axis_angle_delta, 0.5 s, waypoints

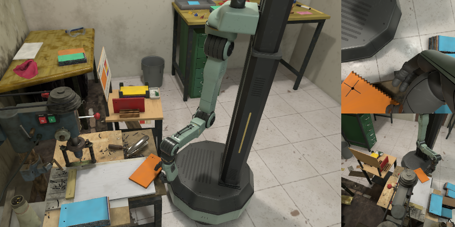R 275 312 483, 64 -20 -74, -71 23 -67, 38, tips 20 27 149, 31 85 150, 8 85 150, -13 48 80. Base. Camera 60 1142 1561, 16 -77 -62, -97 -23 3

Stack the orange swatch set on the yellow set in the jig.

position: 1.8 -0.5 -1.6; gripper: 3.8; thumb: 0.0 -0.1 0.0; index: 0.0 0.1 0.0; middle: 0.0 0.0 0.0; ring: 0.0 0.0 0.1
